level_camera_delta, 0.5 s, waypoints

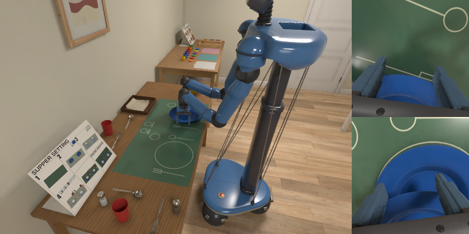R 70 887 1489, 1 99 12, 100 0 -8, 77. L 49 890 1239, -1 99 -12, -100 0 8, 75. Base. Camera 1719, 0 56 83, 100 1 0

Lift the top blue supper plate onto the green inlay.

R489502468497500500499 L490499481503500500500 B500500500
